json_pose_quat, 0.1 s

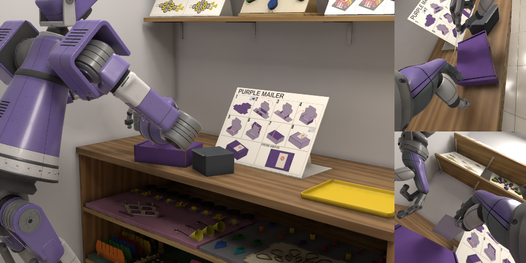R 557 8 176, 80 20 -56, 54 14 83, 0, tips 15 40 124, 24 51 125, 7 51 125, -10 43 56. L 543 174 119, -5 17 -98, -68 72 16, 55, tips 15 -12 125, 24 -82 126, 6 -82 125, -10 -40 66. Base. Camera -907 -1416 524, 73 65 -19, 66 -75 0
{"right": {"position": [0.557, 0.008, 0.176], "rotation": [0.288, 0.541, 0.700, 0.368], "gripper": 0.000, "thumb": [0.015, 0.040, 0.124], "index": [0.024, 0.051, 0.125], "middle": [0.007, 0.051, 0.125], "ring": [-0.010, 0.043, 0.056]}, "left": {"position": [0.543, 0.174, 0.119], "rotation": [0.010, -0.363, 0.927, 0.088], "gripper": 0.055, "thumb": [0.015, -0.012, 0.125], "index": [0.024, -0.082, 0.126], "middle": [0.006, -0.082, 0.125], "ring": [-0.010, -0.040, 0.066]}, "base": [0.000, 0.000, 0.000]}

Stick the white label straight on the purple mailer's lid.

{"right": {"position": [0.550, 0.030, 0.165], "rotation": [0.284, 0.535, 0.704, 0.371], "thumb": [0.017, 0.055, 0.118], "index": [0.022, 0.044, 0.122], "middle": [0.006, 0.043, 0.121]}, "left": {"position": [0.544, 0.174, 0.118]}}
